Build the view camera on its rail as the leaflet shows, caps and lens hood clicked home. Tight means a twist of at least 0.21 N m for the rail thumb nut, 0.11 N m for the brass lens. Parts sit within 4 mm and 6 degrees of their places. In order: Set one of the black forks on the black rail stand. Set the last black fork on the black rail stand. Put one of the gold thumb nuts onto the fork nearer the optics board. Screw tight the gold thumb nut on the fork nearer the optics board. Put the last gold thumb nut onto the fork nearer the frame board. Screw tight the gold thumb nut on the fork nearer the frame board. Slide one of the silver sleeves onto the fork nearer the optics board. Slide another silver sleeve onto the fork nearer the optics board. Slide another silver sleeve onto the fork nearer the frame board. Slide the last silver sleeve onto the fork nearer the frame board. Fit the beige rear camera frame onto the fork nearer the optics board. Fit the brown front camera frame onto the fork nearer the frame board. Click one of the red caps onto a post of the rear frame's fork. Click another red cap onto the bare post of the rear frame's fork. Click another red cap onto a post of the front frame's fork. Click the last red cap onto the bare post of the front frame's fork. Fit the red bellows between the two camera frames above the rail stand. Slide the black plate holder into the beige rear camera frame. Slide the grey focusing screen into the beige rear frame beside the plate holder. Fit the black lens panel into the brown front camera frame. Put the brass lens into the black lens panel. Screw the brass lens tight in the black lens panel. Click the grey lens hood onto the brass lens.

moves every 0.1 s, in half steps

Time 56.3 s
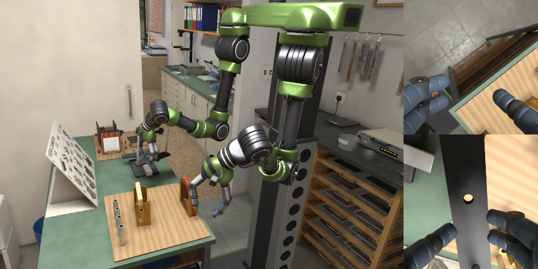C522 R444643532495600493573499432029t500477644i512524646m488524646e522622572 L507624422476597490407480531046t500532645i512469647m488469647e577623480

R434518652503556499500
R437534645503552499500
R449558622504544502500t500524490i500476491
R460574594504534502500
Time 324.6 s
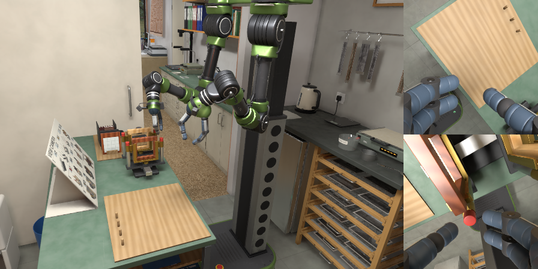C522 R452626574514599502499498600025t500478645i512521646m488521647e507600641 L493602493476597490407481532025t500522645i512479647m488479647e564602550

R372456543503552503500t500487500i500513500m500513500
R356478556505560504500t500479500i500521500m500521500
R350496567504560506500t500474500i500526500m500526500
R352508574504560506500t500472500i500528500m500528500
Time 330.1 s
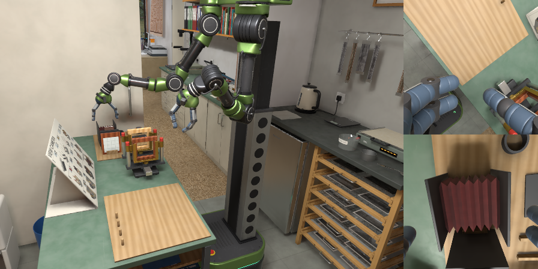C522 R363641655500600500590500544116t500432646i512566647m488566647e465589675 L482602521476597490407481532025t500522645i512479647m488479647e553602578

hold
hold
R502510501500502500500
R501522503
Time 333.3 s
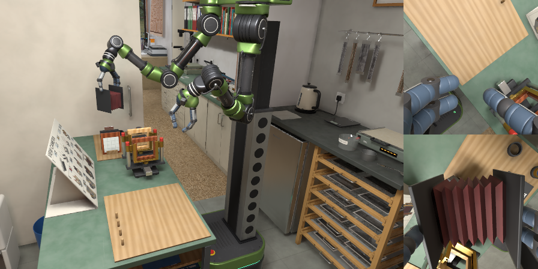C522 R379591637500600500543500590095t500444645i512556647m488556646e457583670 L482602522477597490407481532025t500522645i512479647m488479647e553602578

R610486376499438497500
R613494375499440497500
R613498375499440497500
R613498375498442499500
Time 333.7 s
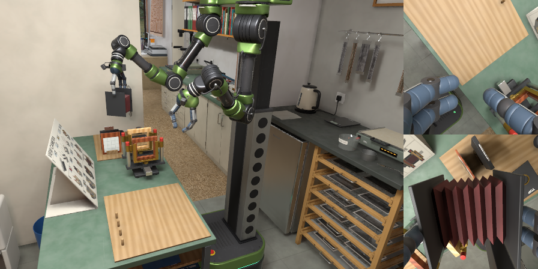C522 R398590616500600500509500600095t500444645i512556647m488556646e463585662 L482602521477597490407481532025t500522645i512479647m488479647e553602578

R612500377498444499500
R612500377498448499500
R612504377499452497500
R609510380499456497500
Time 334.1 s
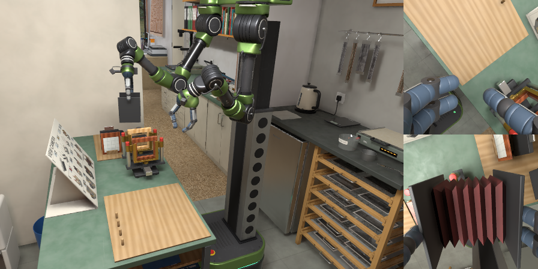C522 R417591595500600500478500598095t500444645i512556647m488556646e469586653 L482602521477597490407481532025t500522645i512479647m488479647e553602578

R599524393499464497500
R584536411498472499500
R558540442498482499500
R534538469500488500500
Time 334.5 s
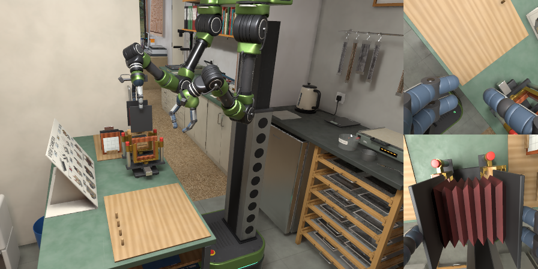C522 R430596580501600500463500593095t500444645i512556647m488556646e475587647 L482602521476597490407481532025t500522645i512479647m488479647e553602578

R515524489
hold
R501502503498500499500
hold
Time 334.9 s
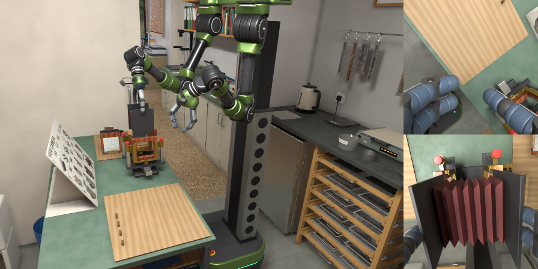C522 R431599579501600500461500592095t500444645i512556647m488556646e477588647 L482602521476597490407481532025t500522645i512479647m488479647e553602578

R501498503
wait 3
R502498505
hold
hold
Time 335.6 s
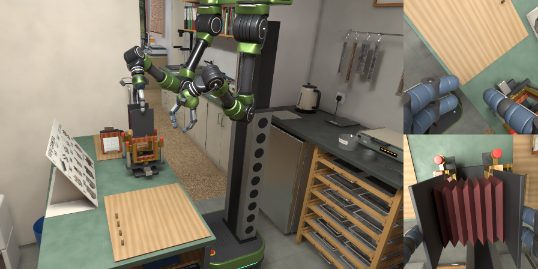C522 R431599579501600500462500592095t500444645i512556647m488556646e477588647 L482602521476597490407481532025t500522645i512479647m488479647e553602578

hold
R503504503
R503512503502500501500
R506520502
R506524500504498502500
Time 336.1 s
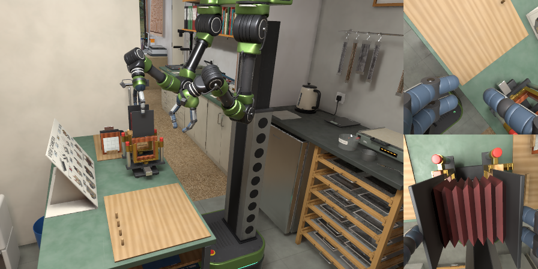C522 R431601579501600501462499592095t500444645i512556647m488556646e477588648 L482602521476597490407481532025t500522645i512479647m488479647e553602578

R508524497505498504500
R507520492507500505500
R507518492507500503500
R504516495506500502500
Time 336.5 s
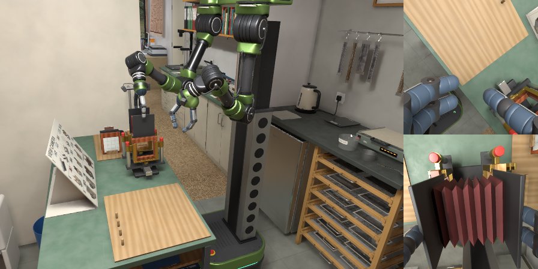C522 R432605578499600505461495592095t500444645i512556647m488556646e479589647 L482602521476597490407481532025t500522645i512479647m488479647e553602578

R501512503
R500508506
R499508508
R499508508496500498500
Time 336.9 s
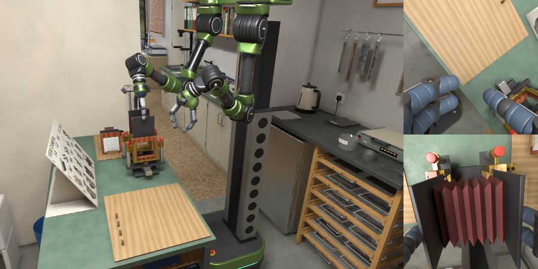C522 R432607578498600506461494592095t500444645i512556647m488556646e479589647 L482602521476597490407481532025t500522645i512479647m488479647e553602578

R498510510493500497500
R499508513491500496500
hold
R501502507
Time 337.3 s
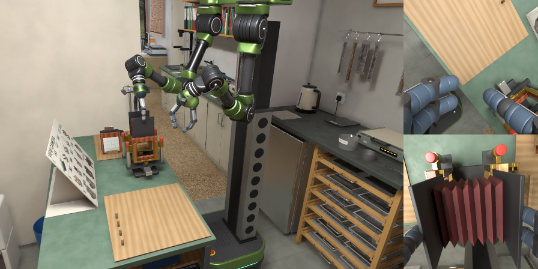C522 R431609579500600502461499592095t500444645i512556647m488556646e480590650 L482602521476597490407481532025t500522645i512479647m488479647e553602578

R501500503
hold
hold
hold
R501510503
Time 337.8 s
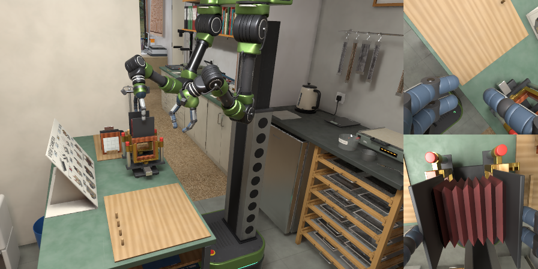C522 R431609579500600501461499592095t500444645i512556647m488556646e480590650 L482602521476597490407481532025t500522645i512479647m488479647e553602578

R501526503
R503546503498500499500
R503558503
R503566503
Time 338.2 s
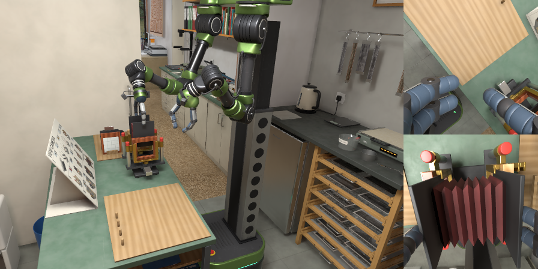C522 R431616579501600501461500592095t500444645i512556647m488556646e482591652 L482602521476597490407481532025t500522645i512479647m488479647e553602578

R501568503
R501558503
R501546503
R501532503
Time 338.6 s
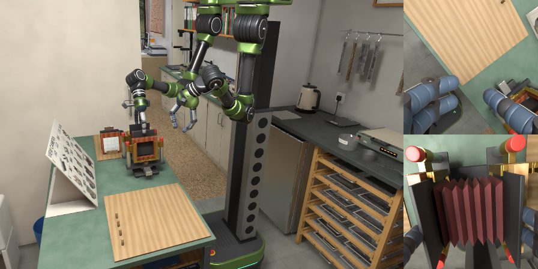C522 R431625579501600501461500592095t500444645i512556647m488556646e484593654 L482602521476597490407481532025t500522645i512479647m488479647e553602578

R501524503
R501514503
hold
hold
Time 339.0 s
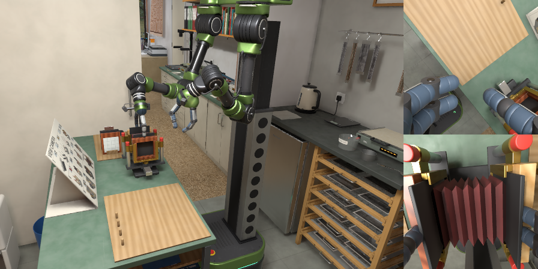C522 R431629579501600501461500592095t500444645i512556647m488556646e484593654 L482602521476597490407481532025t500522645i512479647m488479647e553602578

hold
Rt500514501i500490501m500489501
Rt500501500i500499500m500499500
Rt500499500i500501500m500501500
Rt500497500i500502500m500502500
Rt500497500i500503500m500503500
Rt500492500i500507500m500507500
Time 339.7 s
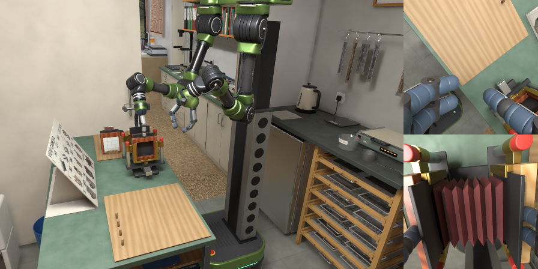C522 R431630579501600501461500592101t500441645i512559647m488559646e484593654 L482602521476597490407481532025t500522645i512479647m488479647e553602578

Ri500509500
Rt500495500i500509500m500504500
hold
Ri500499500
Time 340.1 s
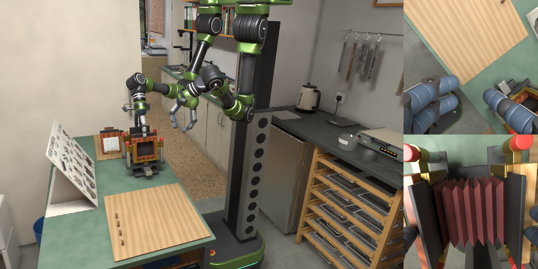C522 R431630579501600501461500592116t500434645i512569646m488565646e484593654 L482602521476597490407481532025t500522645i512479647m488479647e553602578

R501494503
R502480501
R498464504i500498500
R488450508499500502500i500498500
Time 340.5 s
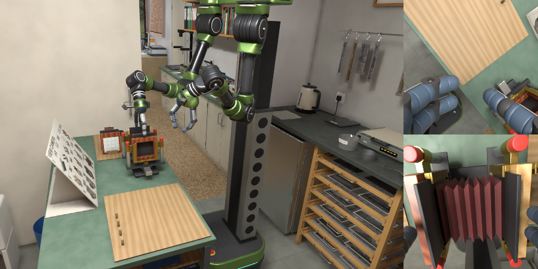C522 R431626579501600500461500592114t500434645i512566647m488565646e484593654 L482602521476597490407481532025t500522645i512479647m488479647e553602578

R467450523498500504500
R435460543499502508500
R405478565499502513500t500509500i500493500m500492500
R385494583498502514500t500513500i500488500m500487500
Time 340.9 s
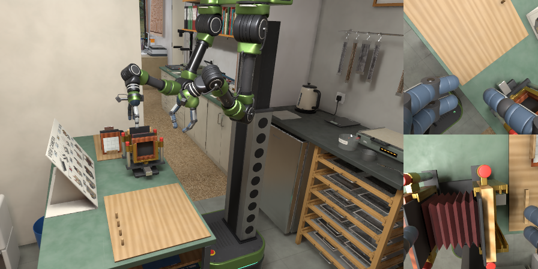C522 R419620587495600500462499592106t500438645i512561647m488561646e480592654 L482602521476597490407481532025t500522645i512479647m488479647e553602578

R387504586498502514500t500513500i500488500m500487500
R409510575499500513500t500513500i500488500m500487500
R431510563501500509500t500513500i500488500m500487500
R444510553501500509500t500513500i500488500m500487500
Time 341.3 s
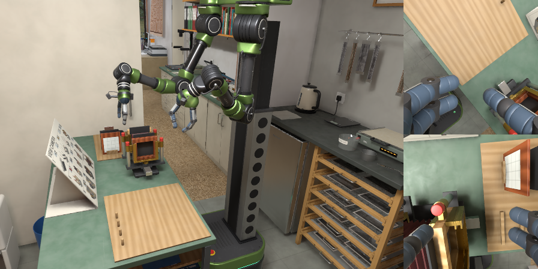C522 R403622599489599499462497593074t500454645i512546647m488545646e474591658 L482602521476597490407481532025t500522645i512479647m488479647e553602578

R447510550499502508500t500513500i500488500m500487500
R450512549499502508500t500512500i500488500m500488500
R451514551499500508500t500512500i500488500m500488500
R452516554501500507500t500512500i500488500m500488500
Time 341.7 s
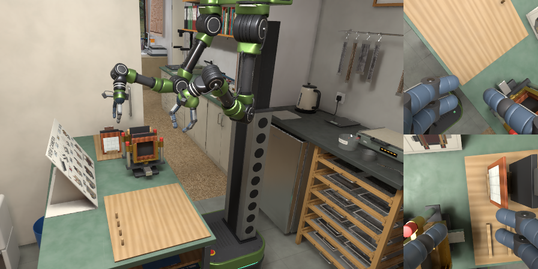C522 R394624607485599498463496593046t500468645i512533647m488531646e472590661 L482602521476597490407481532025t500522645i512479647m488479647e553602578

R454516555501500507500t500512500i500488500m500488500
R456518556501502507500t500504500i500496500m500497500
R458518556499502508500t500505499i500495499m500496499
R460520555499500508500t500502500i500497500m500498500
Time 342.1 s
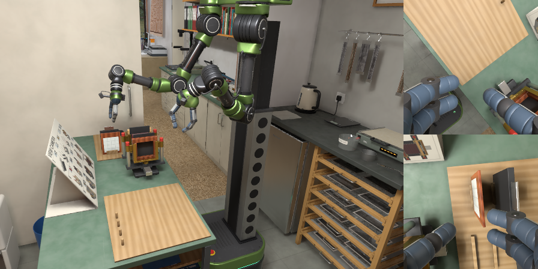C522 R387627615481598499464494593032t500476645i512525647m488524646e469590664 L482602521476597490407481532025t500522645i512479647m488479647e553602578

R462522556500500506500t500504499i500496499m500497499
R464524552501500507500t500511497i500491498m500491498
R467524549t500501500i500498500m500499500
R470524546500500506500t500503500i500497500m500498500
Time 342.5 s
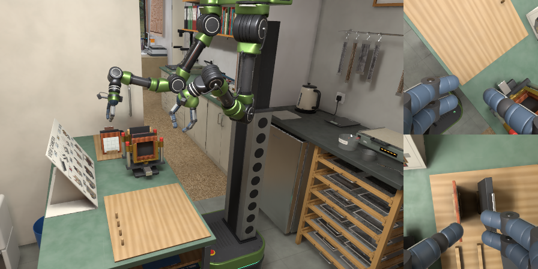C522 R380632625478597499464493593019t500483644i512519646m488519645e468589667 L482602521476597490407481532025t500522645i512479647m488479647e553602578

R476526542500500504500t500508498i500493499m500494499
R481526537500500504500t500497501i500501501m500501501
R484524530500500504500i500502501
R489518521
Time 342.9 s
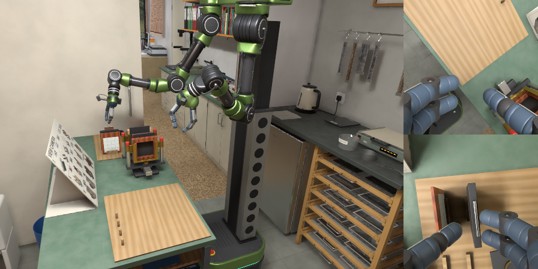C522 R376636631475597499464492593020t500481645i512519646m488519646e467589670 L482602522476597490407481532025t500522645i512479647m488479647e553602578

R494516515
R498514510
R500512506
hold
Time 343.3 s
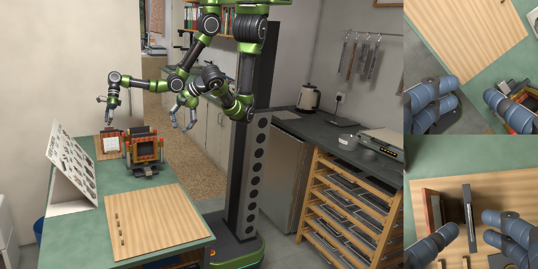C522 R375639632475597499464492593023t500479645i512520647m488520646e467589670 L482602522476597490407481532025t500522645i512479647m488479647e553602578

R501502503
hold
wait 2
R502510501
R501520498501502503500
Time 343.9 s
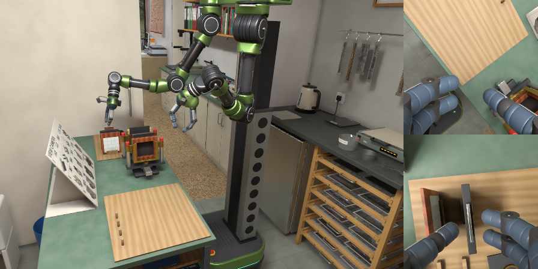C522 R375640632475597499464492593023t500479645i512520647m488520646e467589670 L482602522476597490407481532025t500522645i512479647m488479647e553602578

R501532498
R503536499
R504532502
R504526502t500503500i500496500m500496500
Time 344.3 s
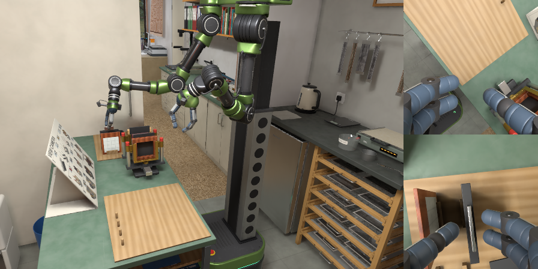C522 R375645632474597500465491593023t500479645i512520647m488520646e467590670 L482602521476597490407481532025t500522645i512479647m488479647e553602578

Rt500504500i500495500
R502506501i500495500m500496500
Rt500504500i500495500m500496500
Rt500504500i500495500m500496500
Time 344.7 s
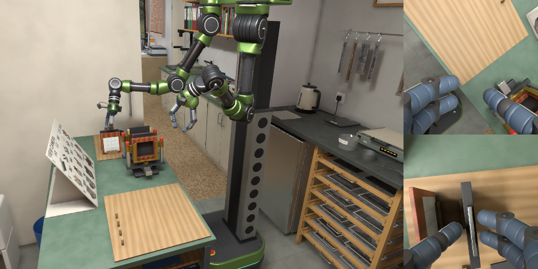C522 R375647632474596499465491593015t500483645i512515647m488516646e467590670 L482602522476597490407481532025t500522645i512479647m488479647e553602578

Ri500495500m500496500
Rt500504500i500495500m500496500
Rt500504500i500495500m500496500
Ri500495500m500495500
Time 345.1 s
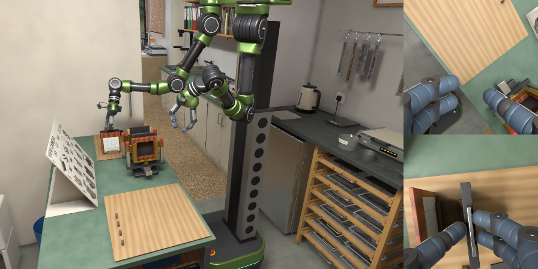C522 R375647632474596499465491593005t500488645i512509647m488511646e467590670 L482602521476597490407481532025t500522645i512479647m488479647e553602578

Rt500504500i500495499m500495500
Rt500499500i500499499m500495500
Rt500499500i500499499m500498500
Rt500505498i500495498m500497498
Rt500511496i500492497m500495497
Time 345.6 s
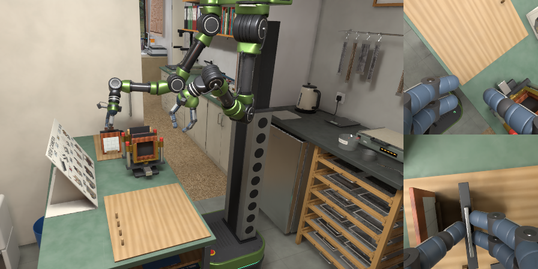C522 R375647632474596499465491593002t500488645i512507646m488507647e467590670 L482602521476597490407481532025t500522645i512479647m488479647e553602578

Rt500514494i500490496m500493496
Ri500490496m500492497
Rt500511495
R502486501m500491496
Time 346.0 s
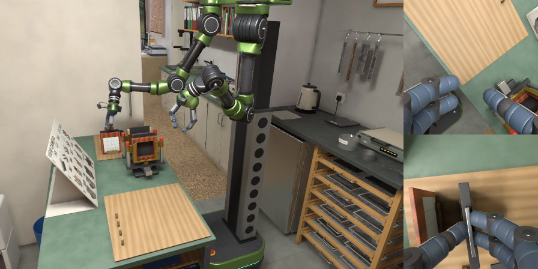C522 R375647632474596499465491593000t500491645i512506646m488507646e467590670 L482602521476597490407481532025t500522645i512479647m488479647e553602578

R502470501
R502444501
R502420501
R502390501
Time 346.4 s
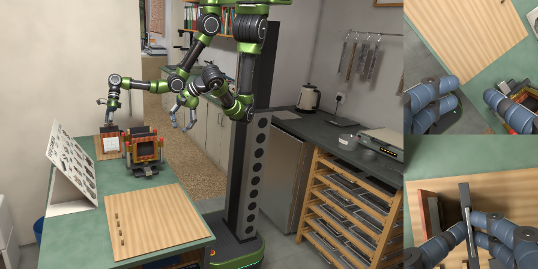C522 R375640632474596499465491593000t500491645i512506646m488507646e467590670 L482602521476597490407481532025t500522645i512479647m488479647e553602578

R504366500
R508350497
R517344490
R538350476
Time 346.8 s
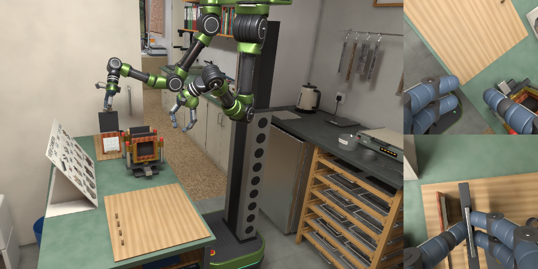C522 R375620632473596499465491593000t500491645i512506646m488507646e464588669 L482602522476597490407481532025t500522645i512479647m488479647e553602578

R560362459
R586388442501498498500
R607416427
R624450417
